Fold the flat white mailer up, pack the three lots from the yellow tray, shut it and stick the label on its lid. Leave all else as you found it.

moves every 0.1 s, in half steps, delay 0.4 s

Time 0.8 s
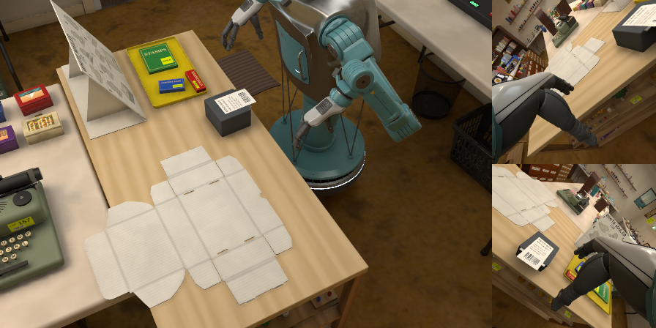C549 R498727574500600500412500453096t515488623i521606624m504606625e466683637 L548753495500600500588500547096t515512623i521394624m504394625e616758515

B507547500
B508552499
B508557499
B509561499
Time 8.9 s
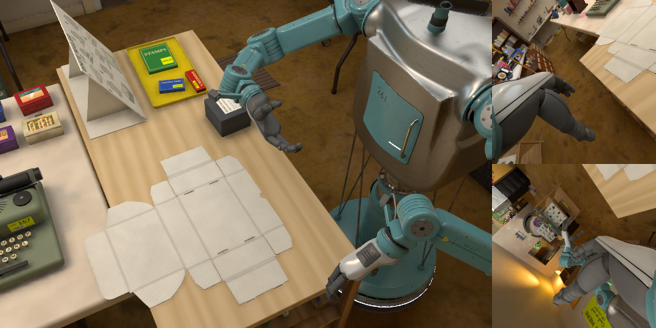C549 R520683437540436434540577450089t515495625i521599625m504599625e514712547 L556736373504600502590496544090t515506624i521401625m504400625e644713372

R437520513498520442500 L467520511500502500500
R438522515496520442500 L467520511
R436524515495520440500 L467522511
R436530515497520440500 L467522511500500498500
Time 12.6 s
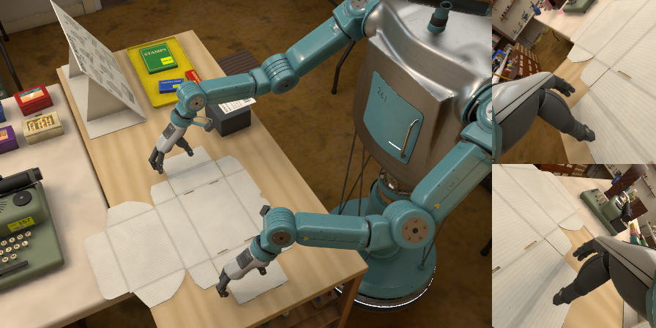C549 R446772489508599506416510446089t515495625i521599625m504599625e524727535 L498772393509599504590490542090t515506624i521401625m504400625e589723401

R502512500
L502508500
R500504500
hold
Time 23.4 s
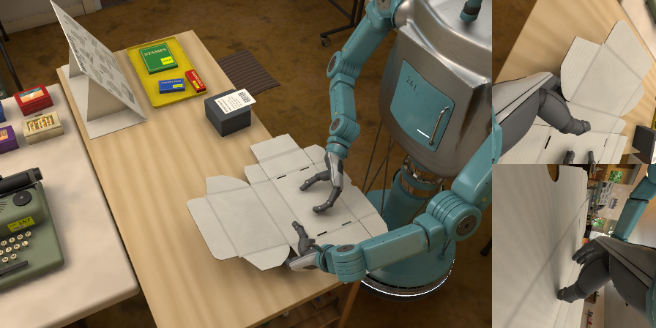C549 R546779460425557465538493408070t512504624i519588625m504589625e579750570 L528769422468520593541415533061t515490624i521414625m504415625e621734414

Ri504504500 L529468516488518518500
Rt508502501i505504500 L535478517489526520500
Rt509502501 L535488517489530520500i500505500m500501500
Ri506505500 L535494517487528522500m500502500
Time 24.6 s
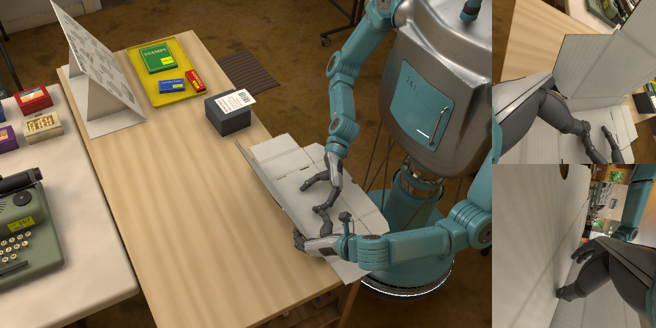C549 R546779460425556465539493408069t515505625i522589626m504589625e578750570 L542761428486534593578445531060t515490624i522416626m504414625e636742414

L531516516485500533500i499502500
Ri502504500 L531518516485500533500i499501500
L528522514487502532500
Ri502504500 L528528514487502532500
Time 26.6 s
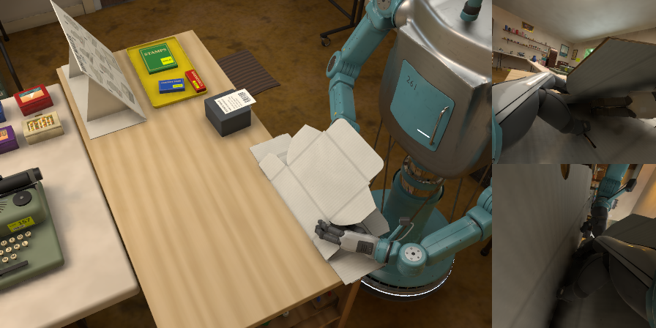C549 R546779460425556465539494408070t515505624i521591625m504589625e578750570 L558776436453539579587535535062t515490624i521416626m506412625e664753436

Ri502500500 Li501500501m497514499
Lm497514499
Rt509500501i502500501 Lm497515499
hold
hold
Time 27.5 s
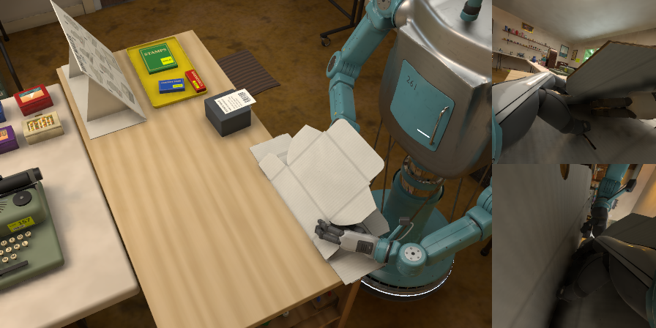C549 R546779460425556465539494408070t515504625i521590626m504589625e578750570 L558775436453539579587535535061t515490624i521416626m504413626e664753436

Rt503517498i501486499m500496499 Lm498516497
Rt502503499i501494500m500501500
Rt501492501i502500500m500503501 Lm498516497
Rt501488501i502503500m500504500
Rt501488501i502504500m500503500 Lm498517497
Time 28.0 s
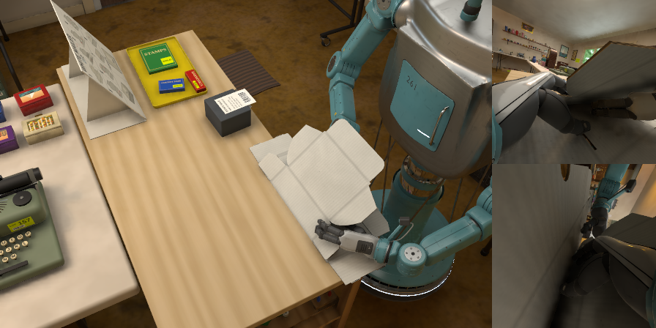C549 R546779460426557465539494408052t513518625i519585626m504584625e578750570 L558775436453539579587535535061t515490624i521416626m504414626e664753436

Rt502490500i502504500m500503500
Rt502492500i502505500
Rt502494500
Rt502495500m500501500 Lm498517497
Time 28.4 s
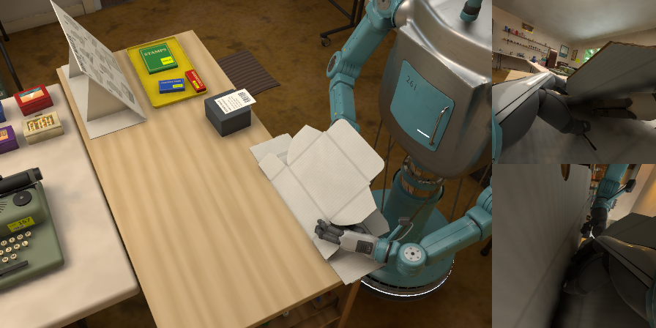C549 R546779460426557465539493408049t513519624i519582625m504585625e579750570 L558775436453539579587535535060t515490624i521416626m504414625e664753436

Ri502505500
Rt502496500
Lm498518497
L506518501
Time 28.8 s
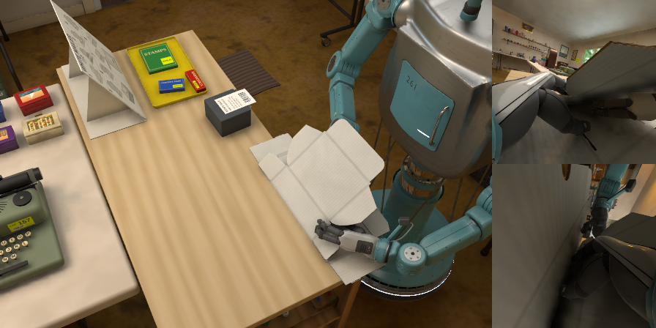C549 R546779460426557465538493408060t513510624i519583625m504588625e579750570 L558775436453539579587535535060t515490624i521416626m504415625e664753436

L502498500504502487500
Rm500501500 L497476496507502479500m499518496
L489470492510500470500
L480474489513500466500m500509497
L476480487517500463500m500502500
L474484486517500463500m500497501
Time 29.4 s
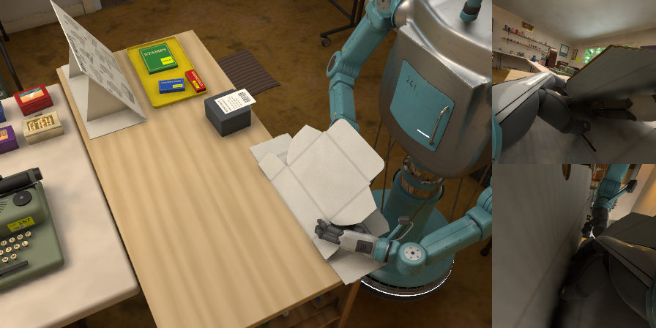C549 R546779460426557465538493408064t512507624i519585625m504588625e579750570 L558774436454539580588533534059t515490624i521416626m503418625e664753434

Ri502503501 L474486486517498463500m500495502
L473486484517498463500m500493502
L473488484515500463500m500492501
L471492484513500464500m502493501
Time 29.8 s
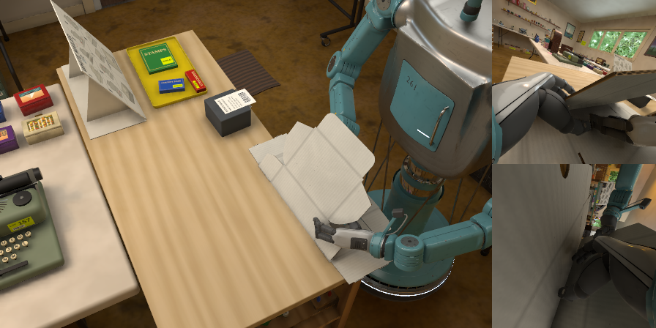C549 R546779460426557465539493408065t512507624i519586625m504589625e579750570 L554768434464541584593509536053t515490624i521416626m502430622e663750424

L467496483509500464500m502494501
L467500479505500465500
L478500485501500478500
hold
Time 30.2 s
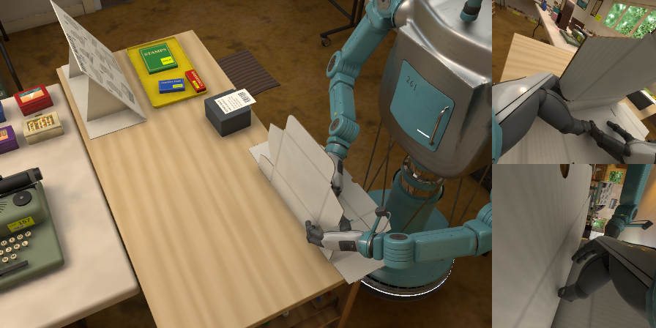C549 R546779460426557465539493408066t513507624i519586626m504589625e579750570 L549765432475540588591480535056t515490624i521416626m502422625e654746415

hold
hold
hold
hold
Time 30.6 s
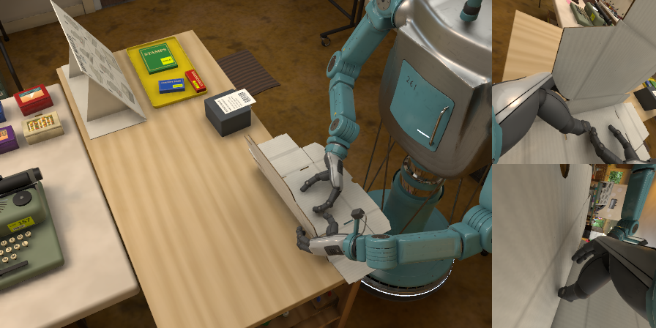C549 R546779460426557465539493408066t513507624i519586626m504589625e579750570 L544764428484541590584458534059t515490624i521416626m504416626e643741410

L498502498
L498504498
hold
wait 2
L494492460t500494500i500504500m500505500
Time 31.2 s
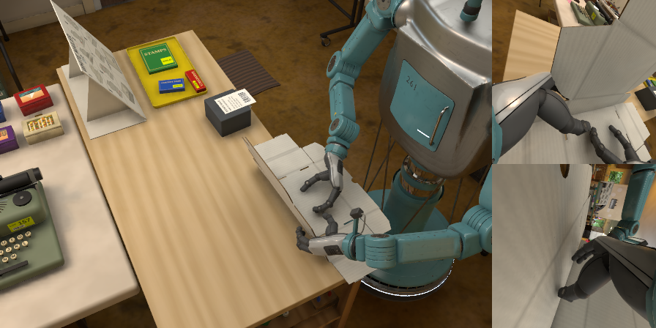C549 R546779460426557465539493408066t513507624i519586626m504589625e579750570 L544764428484541590584458534059t515490624i521416626m504416626e642741410

L490486419498498500500
L484502403496498503500i500504500m500505500
L481526410494498503500t500499500i500501500m500501500
L479544424492498503500t500492499i499506499m500503499
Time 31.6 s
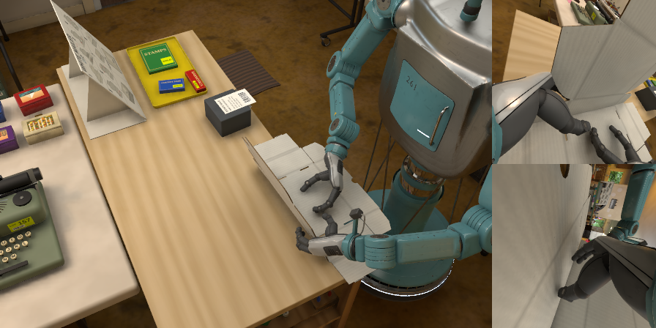C549 R546779460426557465539493408066t512507624i519586626m504589625e579750570 L543764427485541590584458534059t515490624i521416626m504416626e642741410

L481556442492496503500t500499500i500503500m500501500
L488562484494496503500t500494499i500505499m500503499
L497556519494498501500t500502500i500499500m500500501
L515528530496498501500m500499500
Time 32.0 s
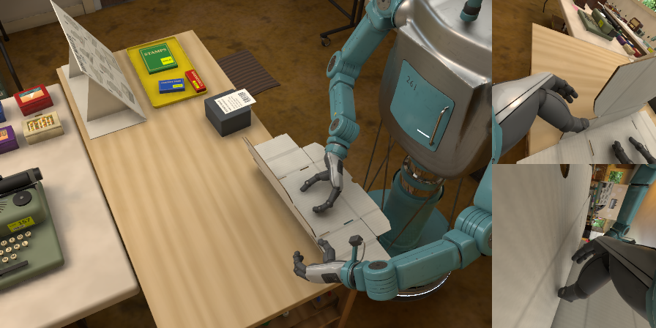C549 R546779460426557465539493408066t513507624i519586626m504589625e579750570 L540766408483543588584460536049t516485624i521420626m504421626e635735405

L535510533
L545500534501498496500
L543494534503496495500m498498501
L532490542508494499500t499501501m498499501
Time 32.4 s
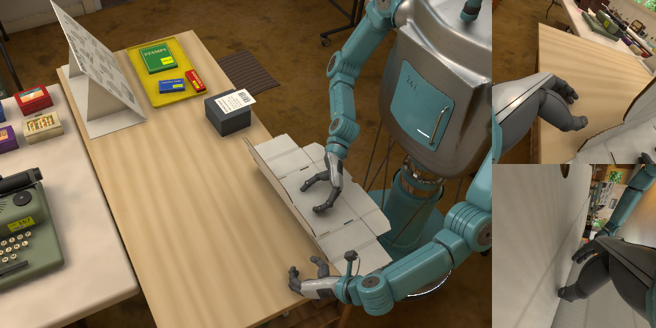C549 R546779460426557465538493408066t513507624i519586626m504589625e579750570 L537776405479546586585465540041t516481624i521424625m506426625e629733407

L521488547511490504500
L508490551515488508500t500502501m500501500
L498496553520486509500
L489500548522486511500t501502500
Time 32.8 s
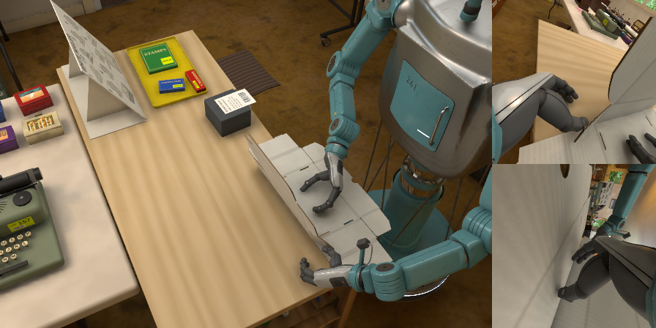C549 R546779460426557465539493408066t512506624i519586626m504589625e579750570 L546775412477546586584464542045t515482624i521423625m504422625e642740408

L483504539522488511500t502502500
L487504524513494508500
L493502509
L498502500502498500500t501501499
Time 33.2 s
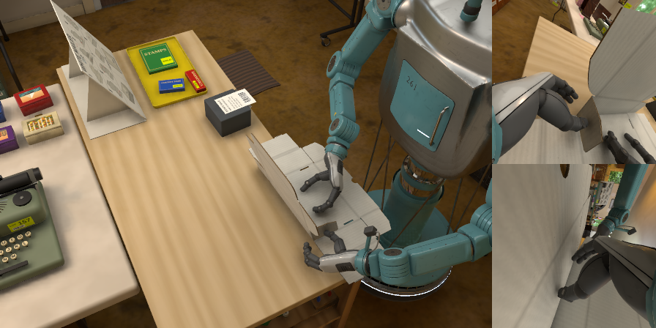C549 R546779460426557465539493408066t512506624i519586626m504589625e579750570 L547773423467535588581464545046t514483625i521423625m504422626e651745414

hold
Lt501500499
hold
L498500500t500498500i500503500m500503499
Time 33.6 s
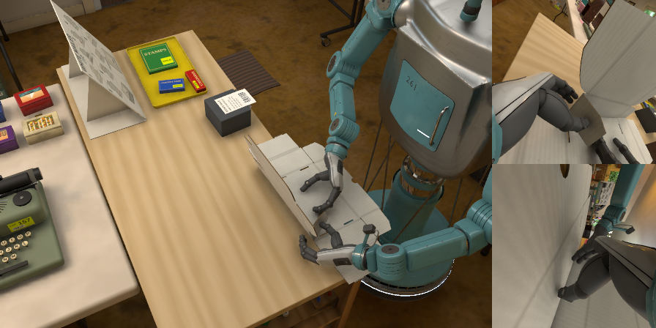C549 R546779460426557465539493408066t512506624i519586626m504589625e579750570 L544773427462526589581464545047t515485625i521423625m504422626e651748420

L495502507502500502500t500492501i500508500m500509500
L492502513504498501500t499488501i500512500m500512500
L490504516505498503500t499489500i500511500m500511500
L488504514505498503500t499502500i500505500m500506500
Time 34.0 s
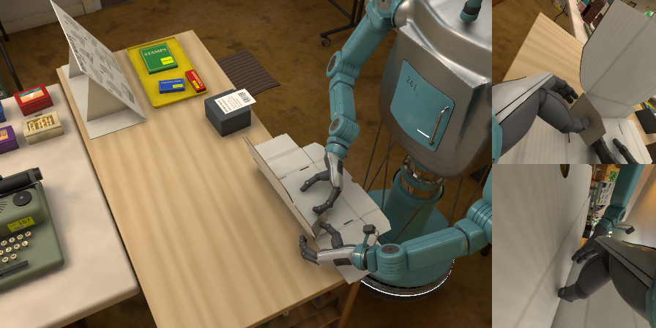C549 R546779460426557465539493408066t512506624i519586626m504589625e579750570 L544773427461525589581463546047t516485624i521423625m504422626e651748420

L490504512504498501500t500498499m500500499
L493500509t500495499i500502499m500500499
L493502507t501492499i500503499m500501499
L493502507i500503499
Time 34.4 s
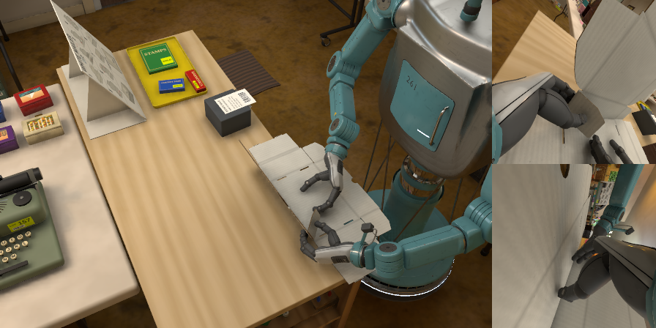C549 R546779460426557465539493408066t512506624i519586626m504589625e579750570 L543773429460522589581464545025t515475625i521435626m504435625e650749422

L493502507502500502500t501495499i500504499m500502500
L493500505t500495499i500505499m500503500
L493500505t500495499i500506499
L495502507t501494499i500506499m500503500
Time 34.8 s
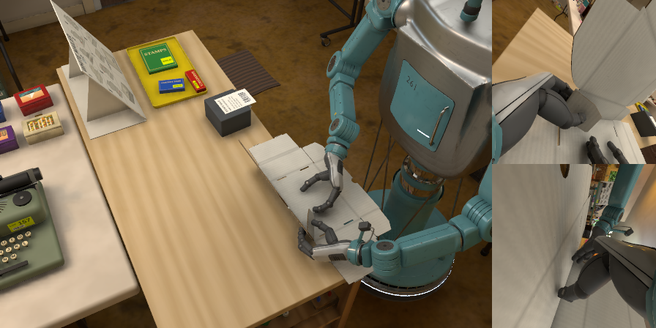C549 R546779460426557465538493408066t512506624i519586626m504589625e579750570 L541773431459521589581463545021t515472624i521437625m504436624e649749423

L497502505t501493498i500506498m500503499
Lt501493498i500506498m500503499
Lt501493498m500503499
Lt501494499i499505499
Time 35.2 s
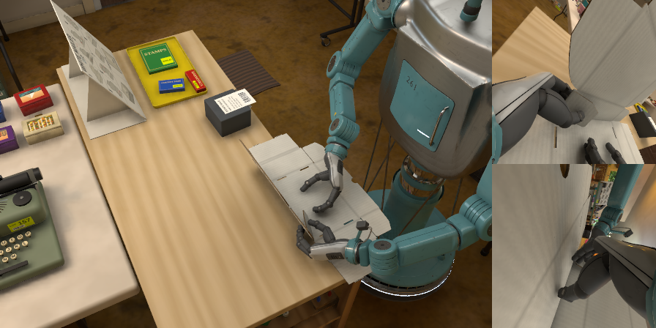C549 R546779460426557465539493408066t512506624i519586626m504589625e579750570 L540773432459519589581463545013t515468623i521440624m504439624e648749424

Lt500498500i499502500m500501500
Lt500501501i500500501
L500500500
L506500497
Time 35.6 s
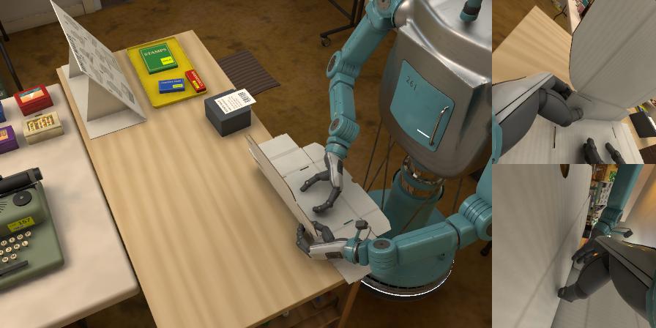C549 R546779460426557465538493408066t512506624i519586626m504589625e579750570 L540773433459519589581463545005t515463622i521444624m504442624e648749425

L511498492t500499499i500500499m500499500
L514498488498500498500t500500499i500500499
L514498486t500501499i500499499m500499499
L515498476493502497500t500502500i500499500m500499499
L517498465489504494500t500506500i500494500m500494499
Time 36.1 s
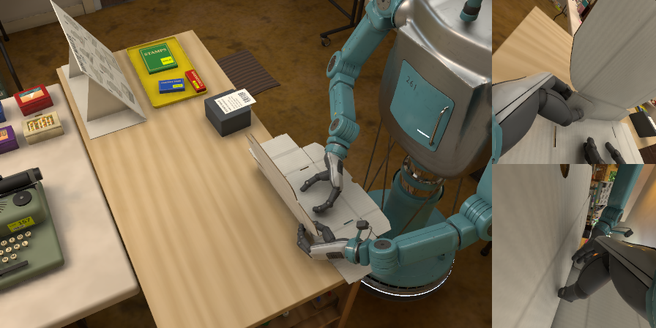C549 R546779460426557465539493408066t512506624i519586626m504589625e579750570 L540773433459519589581463545008t515465623i521442625m504441624e648749424

L518498457487506492500t500515501i499485500m500487500
L518498457487506492500t500518502i500484501m500485501
L517496453487506492500t500511501i500489501m500490501
L515494453487506492500m500496501
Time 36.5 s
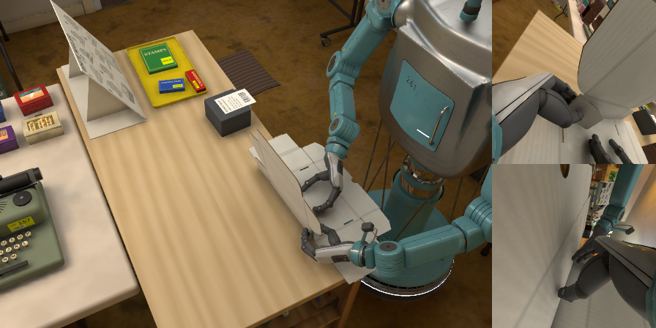C549 R546779460426557465539493408066t512506624i519586626m504589625e579750570 L544773428461524589581464546013t515467623i521440624m504438624e651749422

L508496471491506495500
L503500490
hold
hold
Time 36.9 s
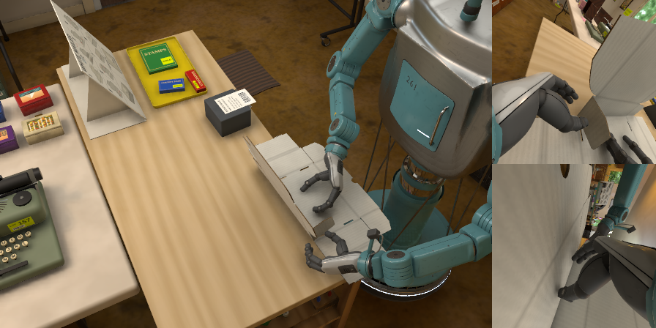C549 R546779460426557465539493408066t512506624i519586626m504589625e579750570 L548772419466535587581463546045t515483624i521424625m504423625e652746415

R499498504503498495500 L532498511487502506500
R499488506505496493500 L566494525473504512500
R501480508508496489500 L578494535468506515500
R499478508510496482500t501498500 L567496543468508517500
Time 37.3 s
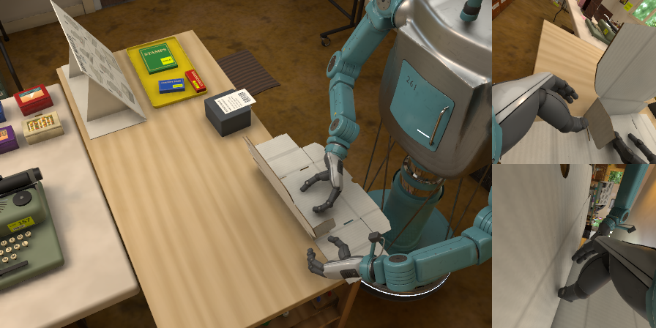C549 R546779460426557465539493408066t512506624i519586626m504589625e579750570 L549772416468538587581464545046t515483624i521423625m504422626e652744412

R491486509511498478500 L554498549470508516500
R491494507513498476500 L545500556470508515500
R491498507514498474500 L539504561470508515500
R489498508514500474500 L536504564470508515500
